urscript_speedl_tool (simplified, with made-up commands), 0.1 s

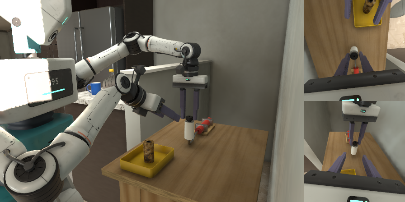R 58 229 750, 61 53 59, 70 0 -72, 63. L 147 259 839, 0 100 0, -89 0 46, 38. Base. Camera 391, 0 22 97, 100 2 0

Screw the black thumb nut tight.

right: speedl(in_tool([0.000, 0.000, 0.000, 0.00, 0.00, 0.00]), a=5)
right: rq_move(129)
left: speedl(in_tool([0.002, 0.000, -0.004, 0.01, 0.00, -2.04]), a=5)
left: rq_move(180)
set_base([0.000, 0.000, 0.00])
